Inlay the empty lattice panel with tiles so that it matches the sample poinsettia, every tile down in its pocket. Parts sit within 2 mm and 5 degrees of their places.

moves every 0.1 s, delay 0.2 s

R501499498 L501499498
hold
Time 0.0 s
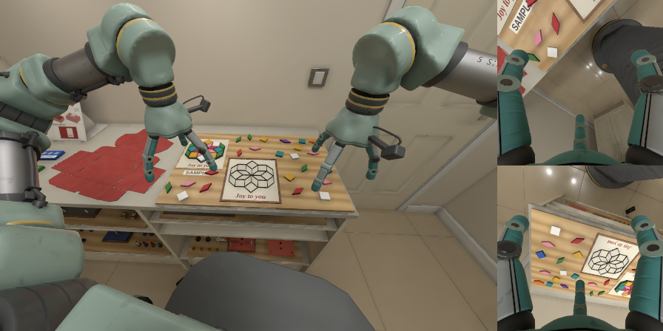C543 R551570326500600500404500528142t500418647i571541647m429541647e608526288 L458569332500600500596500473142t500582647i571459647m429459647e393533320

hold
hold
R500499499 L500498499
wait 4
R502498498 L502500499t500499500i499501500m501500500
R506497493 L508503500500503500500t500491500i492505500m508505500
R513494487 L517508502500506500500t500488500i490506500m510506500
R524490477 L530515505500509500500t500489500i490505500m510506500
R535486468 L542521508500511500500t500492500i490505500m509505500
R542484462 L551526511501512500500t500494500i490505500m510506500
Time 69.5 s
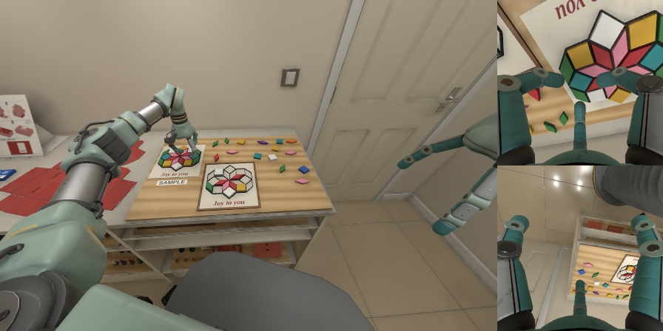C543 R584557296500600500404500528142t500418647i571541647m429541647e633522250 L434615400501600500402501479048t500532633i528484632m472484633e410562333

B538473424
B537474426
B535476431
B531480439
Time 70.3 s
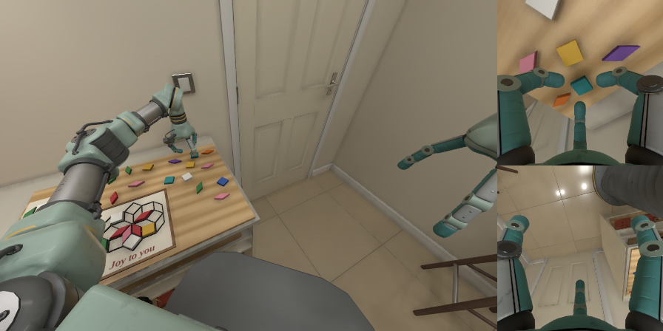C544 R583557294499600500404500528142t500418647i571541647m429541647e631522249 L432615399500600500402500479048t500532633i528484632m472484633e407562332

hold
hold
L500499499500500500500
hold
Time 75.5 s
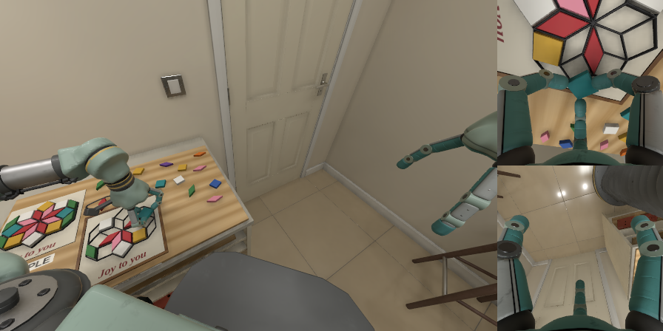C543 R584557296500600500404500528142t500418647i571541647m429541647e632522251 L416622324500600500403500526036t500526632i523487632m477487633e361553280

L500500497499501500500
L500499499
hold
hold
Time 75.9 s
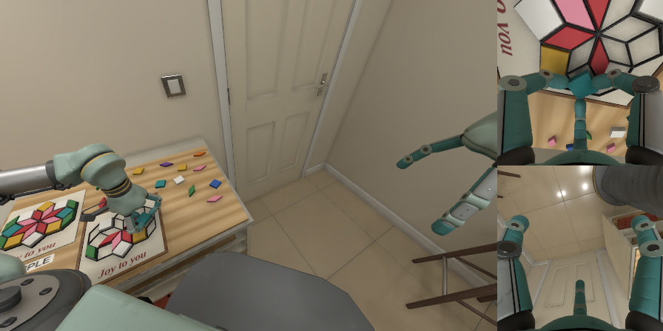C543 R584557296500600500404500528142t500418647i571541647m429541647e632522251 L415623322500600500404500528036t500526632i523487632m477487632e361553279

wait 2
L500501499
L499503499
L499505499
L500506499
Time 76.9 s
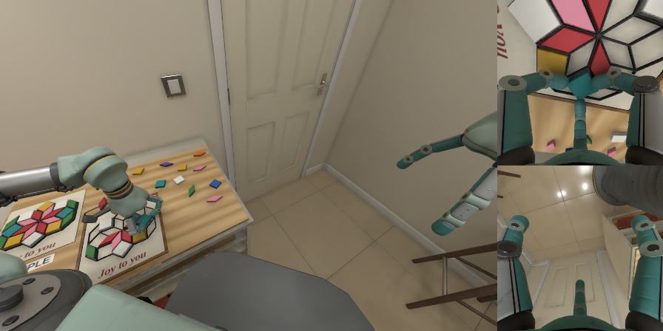C543 R584557296500600500404500528142t500418647i571541647m429541647e632522251 L415625322500600500404500528036t500526632i523487632m477487632e361553279

hold
L500498499i498500499m502500499
L500497499t500499500i499500500m501500500
L500492499t500502500i501499500m499499500
L502488499501501500500t500504500i503499500m497499500
L508483502501505500500
L517481505500511500500i502499500m498499500
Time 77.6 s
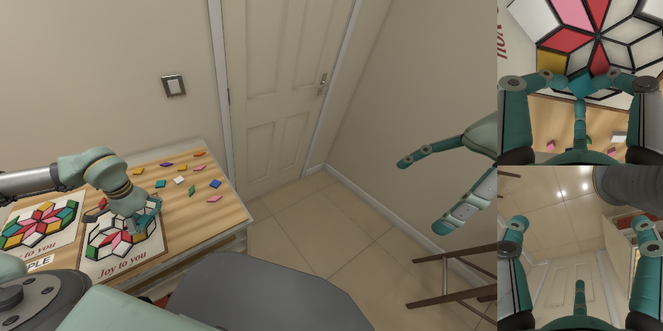C543 R584557296500600500404500528142t500418647i571541647m429541647e632522251 L415624322500600500404500528037t500527632i523487632m477487633e361553279

L531483512500517500500i501499500m499499500
L544487516500521500500
L553493521500523500500
L557497522500523500500
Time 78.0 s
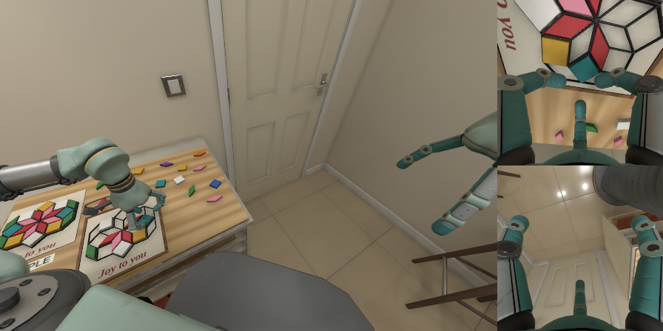C543 R584557296500600500404500528142t500418647i571541647m429541647e632522251 L422619325500600500409500541043t500530632i526486633m474486633e364558288

L559501522500523500500e543523562
L559505521500523500500
L559508521500524500500
L557511521500524500500
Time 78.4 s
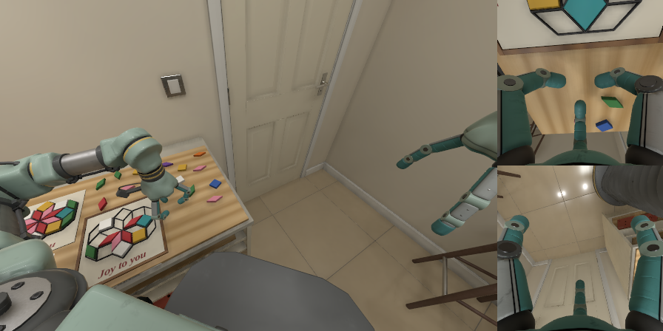C543 R583557296500600500404500528142t500418647i571541647m429541647e632522251 L441618332500600500423500564043t500530632i526486633m474485633e378566308

L553512520501524500500
L547513518501523500500
L536511513501520499500
L525508509501516499500
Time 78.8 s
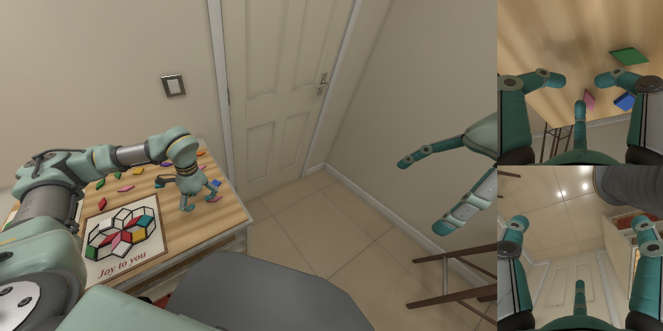C543 R583557295500600500404500528142t500418647i571541647m429541647e632522251 L462623340500600500447500585043t500530632i526486633m474485633e394571323

L513504504501510499500
hold
hold
L500499499500500500500
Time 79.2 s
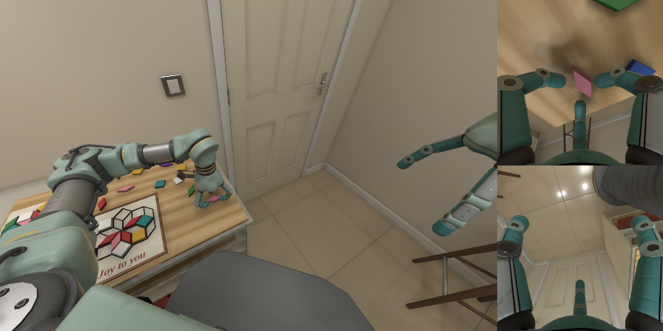C543 R583557295500600500404500528142t500418647i571541647m429541647e632522251 L468625343500600500460500592043t500530632i526486633m474485633e400572327

hold
Lt500495500i496502500m504502500
L499502499t500494500
L499505499i496502500m504502500
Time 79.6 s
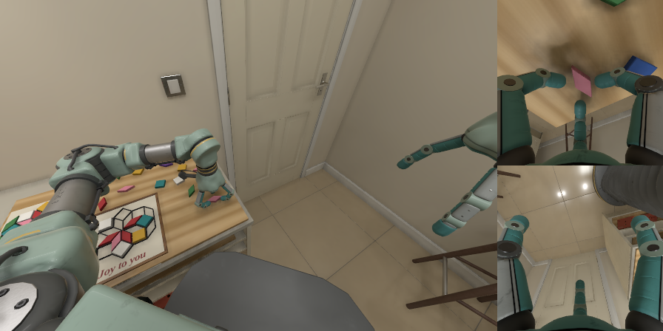C543 R583557295500600500404500528142t500418647i571541647m429541647e632522251 L468625343500600500460500592042t500529632i525486633m475486633e400572327

L499506499t500496500i496502500m504502500
Li496502500m504502500
Lt500497500i496502500m504502500
Lt500497500i496502500m504503500
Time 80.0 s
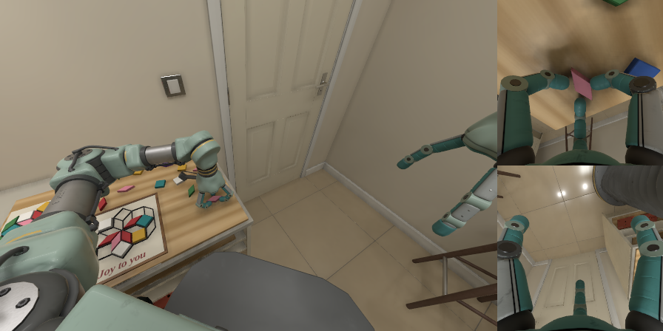C543 R583557295500600500404500528142t500418647i571541647m429541647e632522251 L468627343500600500460500592030t500523632i520488633m480488633e400573326

Lt500497500i496502500m504503500
Lt500499500i496503500m504503500
Lt500500499i498502498m503501498
Lm503501497
Lt500499499
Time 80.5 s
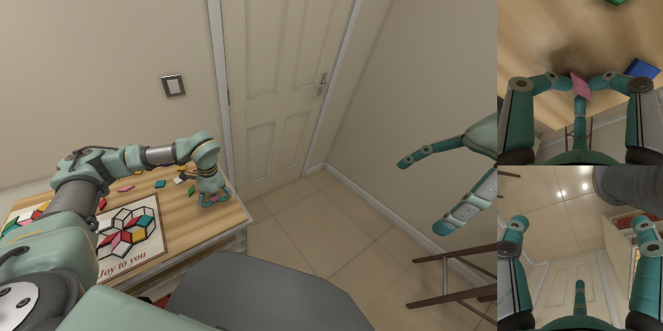C543 R583557295500600500404500528142t500418647i571541647m429541647e632522251 L468627343500600500460500592024t500521633i517490633m483490634e400573327

Lt500498499m500501499
Lm499502500
L499498499
L499493499
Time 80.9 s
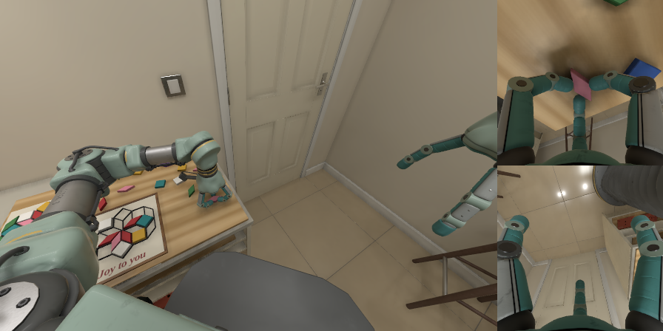C543 R583557295500600500404500528142t500418647i571541647m429541647e632522251 L468627343500600500460500592023t500522632i516490632m485490632e400573326

L498487499
L493482496500502500500
L485480492500503500500t500497499i499502500m501502500
L471482485500505500500
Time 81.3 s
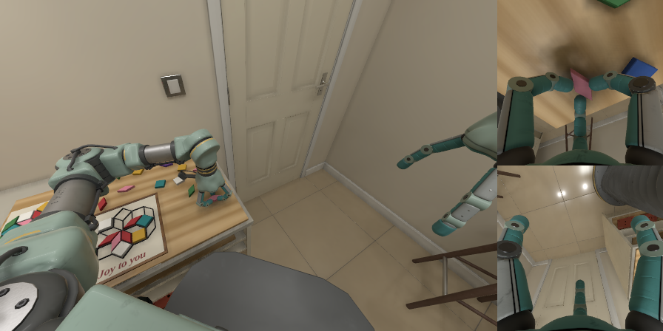C543 R583557295500600500404500528142t500418647i571541647m429541647e632522251 L468624343500600500461500592023t500522632i516490632m484491632e399571326

L459484479500506500500
L450487475500507500500
L446490473500507500500
L445494472500507500500
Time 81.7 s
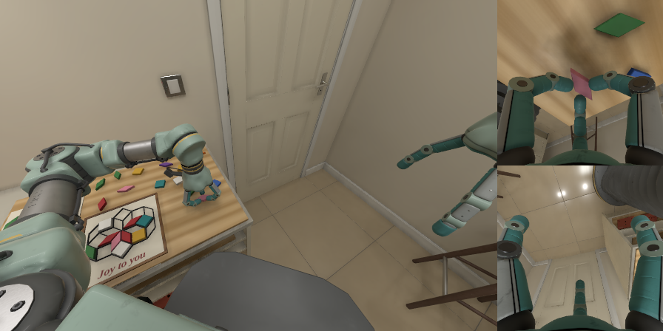C543 R583557295500600500404500528142t500418647i571541647m429541647e632522251 L456619337500600500467500594023t500522633i516490632m484491633e388566319

L445496472500507500500
L446498472499507500500
L446499472499507500500
L446502472499507501500
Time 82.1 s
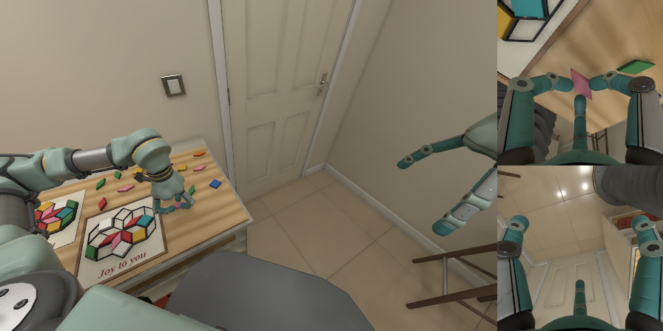C543 R583557295500600500404500528142t500418647i571541647m429541647e632522251 L437617328501600500475500597023t500522633i516490632m484491633e372561301

L446504473500507501500
L450508474500507501500
L456510477500506500500
L467510482500506500500
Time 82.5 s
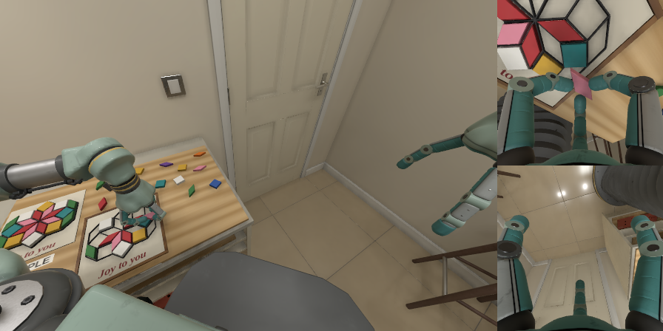C543 R584557296500600500404500528142t500418647i571541647m429541647e632522251 L419619319500600500483500599023t500522633i516490632m484491633e361554279

L477508488500505500500
L488504494
L495502497
hold
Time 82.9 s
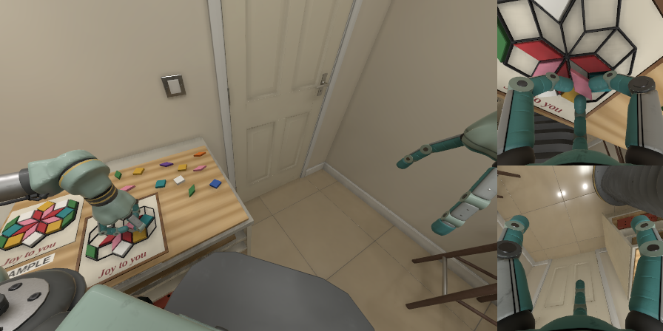C543 R584557296500600500404500528142t500418647i571541647m429541647e632522251 L409622315500600500489500599023t500521633i516490632m484491633e359549268

hold
hold
L500500499
L500502499501501500500
L501505499
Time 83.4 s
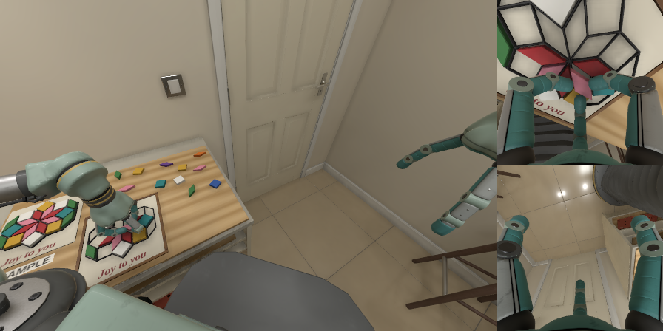C543 R584557296500600500404500528142t500418647i571541647m429541647e632522251 L409623315500600500489500599023t500522633i516490632m484491633e358549268

L501506499500501500500
hold
L500502499
hold
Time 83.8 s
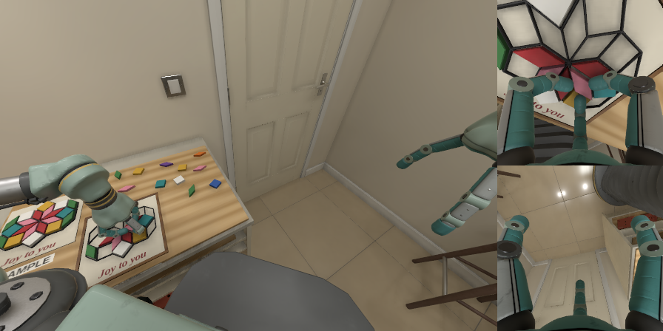C543 R584557296500600500404500528142t500418647i571541647m429541647e632522251 L409625315500600500490500600023t500522633i516490632m484491633e358549269

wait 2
L500498499i500502499
L500497499t500499500i500501500m500501500
L500492499t500501500i501500500m499500500
L501488500t500502500i502499500m498499500
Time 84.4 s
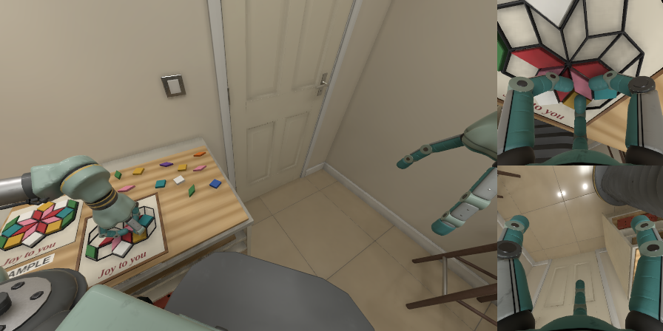C543 R584557296500600500404500528142t500418647i571541647m429541647e632522251 L409625315500600500490500600023t500522633i516490632m484491633e358549268

L505483506500498500500t500504500i503498500m497498500
L509481514500496500500t500509500i509495500m491494500
L516483528500494500500t500506500
L522487540500492500500
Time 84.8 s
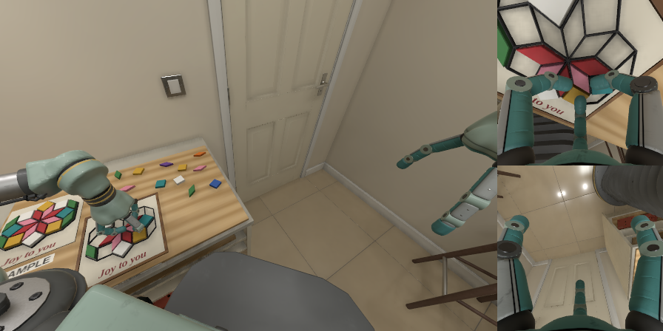C543 R584557296500600500404500528142t500418647i571541647m429541647e632522251 L411620318500600500488500599036t500528633i522488632m479488633e359549270

L527492550500491500500
L529496553500491500500
L530498554501491500500e527522558
L530499554501491500500e531518556
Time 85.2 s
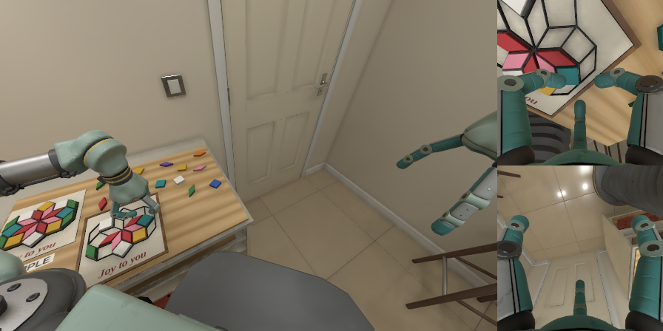C543 R584557296500600500404500528142t500418647i571541647m429541647e632522251 L418617332500600499479501598043t500530633i525485632m475485633e364557287

L530498554501491500500e534513554
L530499554501491500500
L530502554501491500500
L530505554501491500500
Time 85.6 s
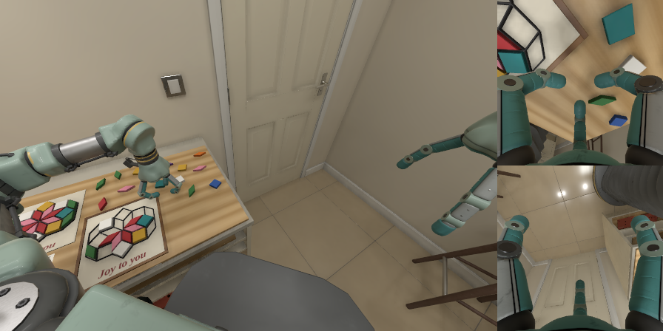C543 R583557295500600500404500528142t500418647i571541647m429541647e632522251 L428617351501600500468501595043t500530633i526485632m474485633e375562305

L529509554500492501500
L529511553500492501500
L527512549501492500500
L524512543501491500500
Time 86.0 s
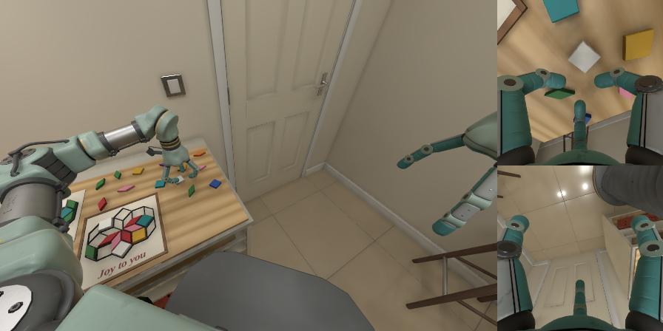C543 R583557295500600500404500528142t500418647i571541647m429541647e632522251 L438620370500600499459501591043t500530633i526485632m474485633e389565320

L518511532501492500500
L512508522501493500500
L506504511
L503501504
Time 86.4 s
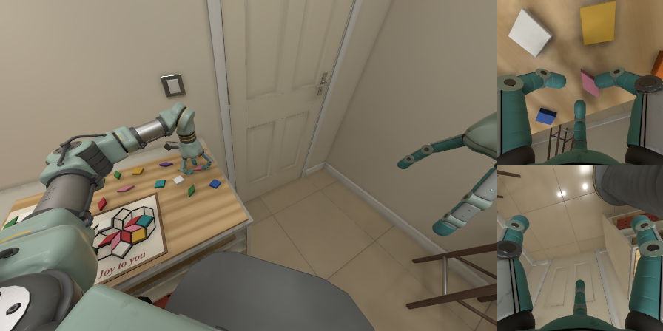C543 R583557295500600500404500528142t500418647i571541647m429541647e632522250 L445625382500600499450501587043t500530633i526485632m474485633e400568328

hold
hold
hold
L500502499t500494500i496502500m504502500
L500505499t500493500m504503500
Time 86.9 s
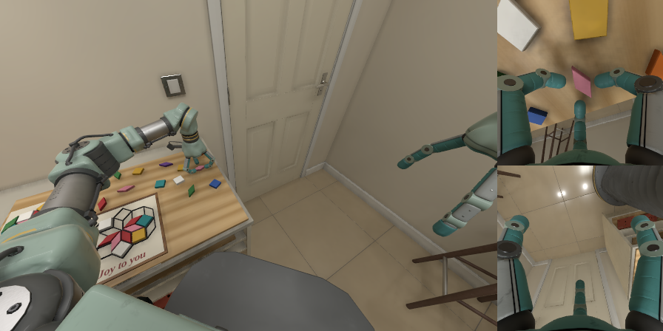C543 R583557295500600500404500528142t500418647i571541647m429541647e632522251 L446625384500600500449500586043t500530633i526485632m474485633e402568328

L500505499i496502500m504503500
Lt500497500i496502500m504503500
Lt500497500i496502500m505502500
Li496502500m505502500
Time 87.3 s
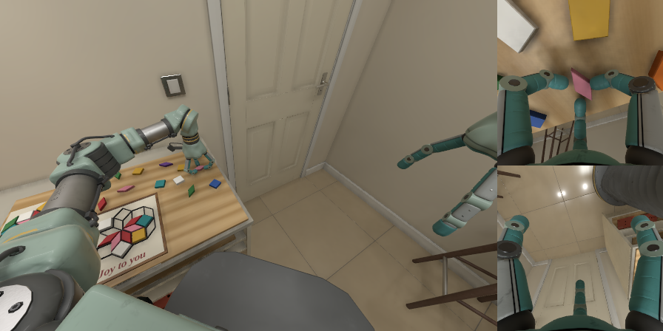C543 R583557295500600500404500528142t500418647i571541647m429541647e632522251 L446627384500600500449500586032t500523633i521488632m479488633e402569328

Lt500497500i496503500m505502500
Lt500497500i496503500m504503500
Lt500501499i499501499m501501499
Lt500499498i497502497m503502497
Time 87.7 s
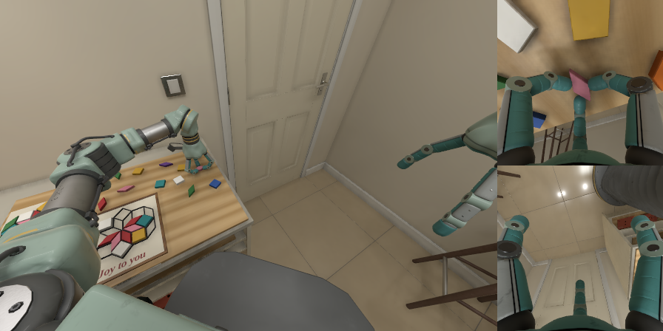C543 R583557295500600500404500528142t500418647i571541647m429541647e632522251 L446627384501600500449500586024t500520633i518490633m483490634e402569328

hold
Lt500497499i498502499m502502499
hold
Lm502502499
L500494499
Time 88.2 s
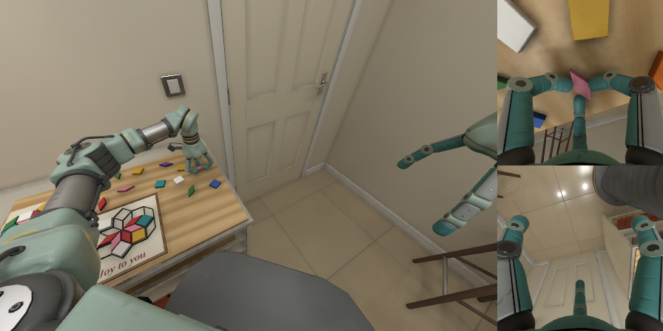C543 R583557295500600500404500528142t500418647i571541647m429541647e632522251 L446627384500600500449500586023t500521632i516490632m485490632e402569328

L499488498500499500500
L495482492500495500500
L489480485500489500500
L481481473500483500500
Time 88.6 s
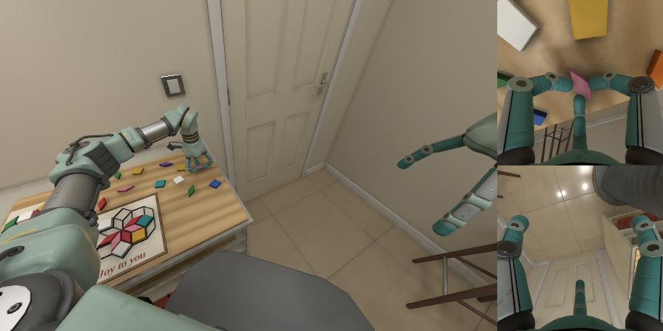C543 R583557295500600500404500528142t500418647i571541647m429541647e632522250 L445624383500600500448500585023t500521633i516490632m485490632e401567328

L473484463500479500500
L467487455500478500500
L464490452500477500500
L463493451500477500500
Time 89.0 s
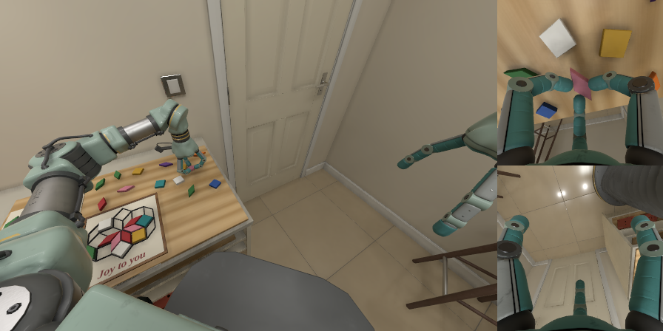C543 R583557295500600500404500528142t500418647i571541647m429541647e632522251 L437619373500600501430500572023t500521633i516490632m485490632e390566320

L464496450499477500500
L464498450499477500500
L464498451499477500500i500503499m502503498
L464499451499477500500
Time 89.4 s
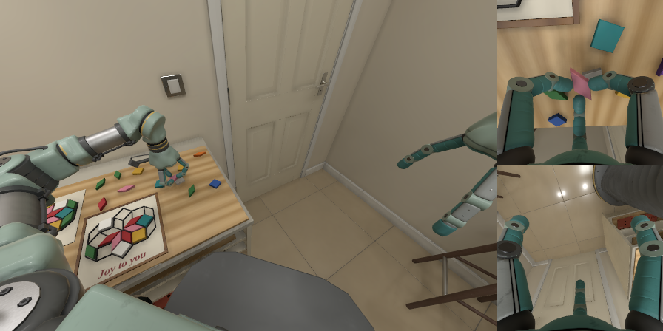C543 R583557295500600500404500528142t500418647i571541647m429541647e632522251 L425617356500600501413500550023t500521633i516490632m485490632e376564306

L464499450499477500500
L464502450500477500500
L465504451500477500500
L467508455500477500500
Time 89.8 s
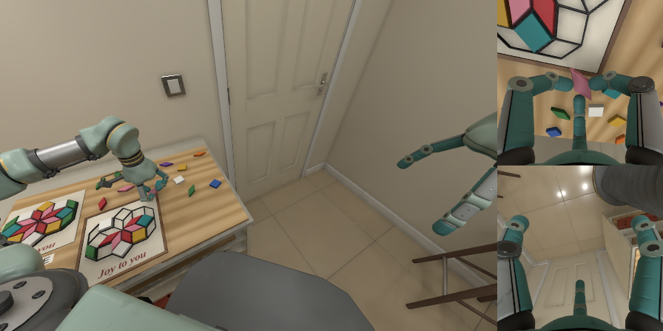C543 R584557295500600500404500528142t500418647i571541647m429541647e632522251 L413618340500600500403500525023t500521633i517491632m485490632e365558288

L471510460499477500500
L478510469499480500500
L485508478500483500500
L492504488500490500500
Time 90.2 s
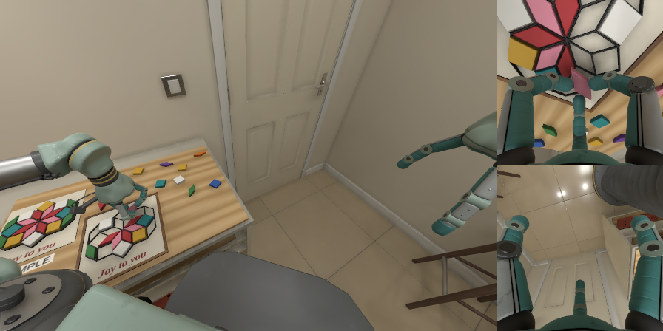C543 R584557296500600500404500528142t500418647i571541647m429541647e632522251 L402621326500600500400500498023t500521633i517491632m485490632e359548272

L497501494500495500500
hold
hold
hold
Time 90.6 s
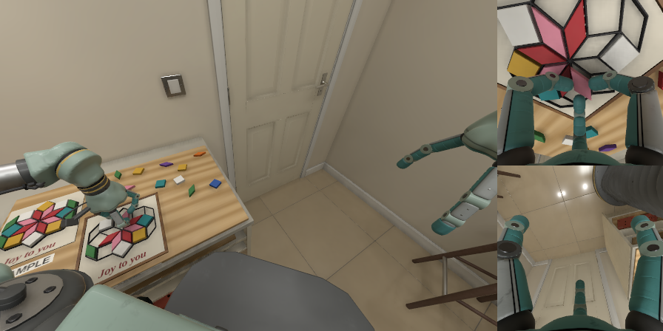C543 R584557296500600500404500528142t500418647i571541647m429541647e632522251 L400622323500600500401500489023t500521633i517491632m485490632e359546269

L500500500
L500502500500499500500
L500505500
L500507500
L500505499
hold
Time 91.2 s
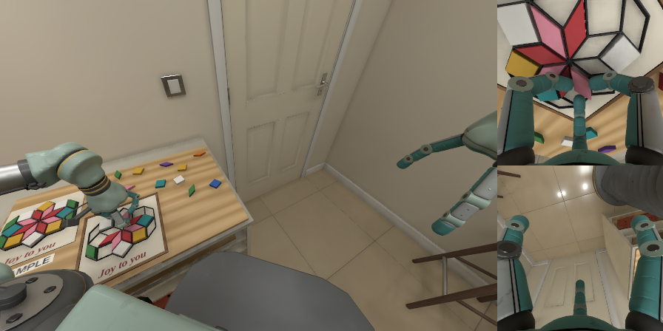C543 R584557296500600500404500528142t500418647i571541647m429541647e632522251 L400624324500600500401500488023t500521633i517491632m485490632e359546270

hold
hold
Lt500498499i500501500m501503499
L501497499t500499500m500501500
L501493499t500501500i501500500m499500500
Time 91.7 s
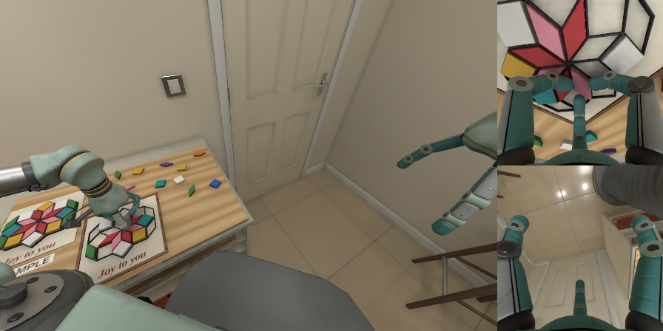C543 R584557296500600500404500528142t500418647i571541647m429541647e632522251 L400625324500600500401500488023t500521633i517491632m485490632e359547270

L500488500t500502500i502499500m498498500
L495483506500497500500t500504500i503498500m497498500
L488481515500493500500t500509500i508495500m491495500
L478483529500490500500t500507499m491496500
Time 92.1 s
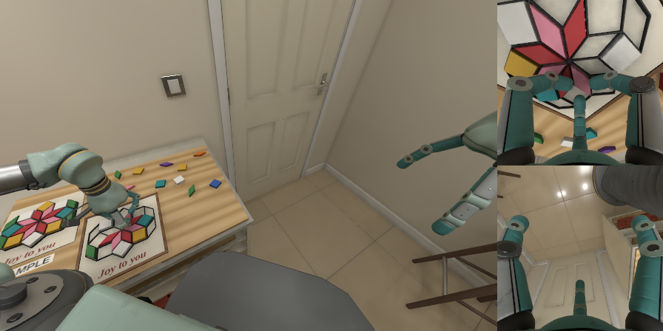C543 R584557296500600500404500528142t500418647i571541647m429541647e632522251 L400622324500600500401500487027t500524633i518490632m484490632e359546269

L470487541500488500500t500504499m493497501
L463492550500487500500
L460497554501486500500i501499500
L459501555501486501500
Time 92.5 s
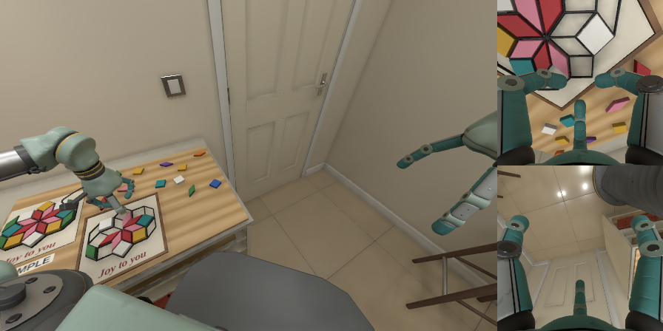C543 R584557296500600500404500528142t500418647i571541647m429541647e632522251 L390617337500600500403500475042t500530632i525486632m475486632e360549274

L459505556501486501500
L459508556500486501500
L460511554500486501500
L463513550500486501500
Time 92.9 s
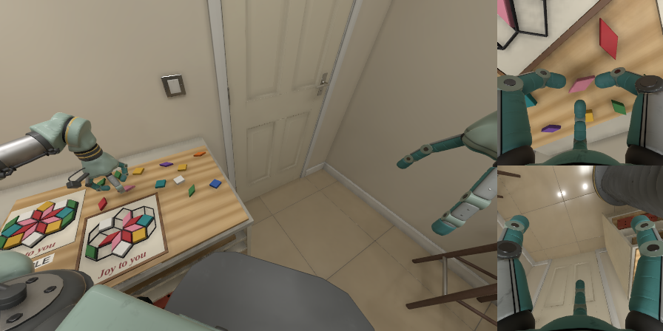C543 R584557296500600500404500528142t500418647i571541647m429541647e633522251 L376619356501600500409500459043t500530632i526485632m475486633e364557287

L467513544501487501500e529517547
L475511534501489501500
L482507523501491502500
L491503512501494502500
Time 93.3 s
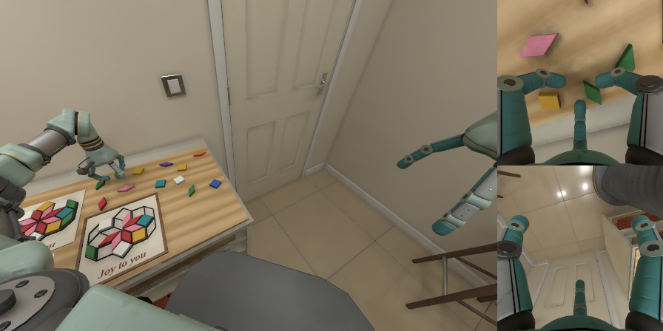C543 R584557295500600500404500528142t500418647i571541647m429541647e633522251 L365624372501600499416501445043t500530632i526485632m475486633e373564302

L496500504
hold
hold
hold
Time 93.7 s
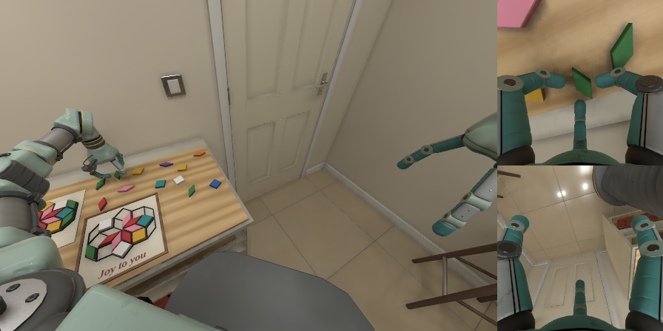C543 R584557295500600500404500528142t500418647i571541647m429541647e633522251 L362626375500600500419500441043t500530632i526485632m475486633e376565306

L500502499t500498500i496502500m504502500
L500504500500499500500t500497500
L500504500t500494500i496502500m504503500
Li496502500m504503500
L501499498t500496500i496502500m504503500
